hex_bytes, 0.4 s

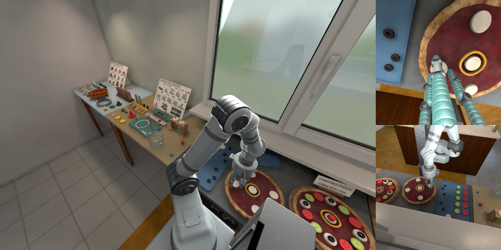R 259 704 377, -1 100 1, 92 0 39, 42. Base. Camera 760, 0 63 78, 100 0 0

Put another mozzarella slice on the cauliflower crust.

7E27FA8A38088048058DC800800800
